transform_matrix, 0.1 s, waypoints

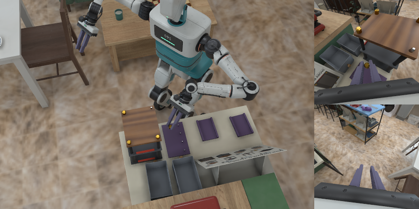R 473 -406 323, 64 -6 -77, -9 -100 0, 28. L 489 293 203, 64 -1 -77, -1 -100 0, 20. Base. Camera 1153 812 1819, -38 -35 -85, -64 77 -3
right matrix: 0.763 -0.090 0.640 0.473 -0.068 -0.996 -0.059 -0.406 0.642 0.001 -0.767 0.323; gripper: 0.028
left matrix: 0.769 -0.013 0.639 0.489 -0.008 -1.000 -0.011 0.293 0.639 0.003 -0.769 0.203; gripper: 0.020
base: 0.000 0.000 0.000

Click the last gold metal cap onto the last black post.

right matrix: 0.764 -0.091 0.639 0.473 -0.071 -0.996 -0.056 -0.405 0.641 -0.003 -0.768 0.323
left matrix: 0.774 0.039 0.632 0.481 0.032 -0.999 0.023 0.265 0.632 0.002 -0.775 0.247; gripper: 0.000
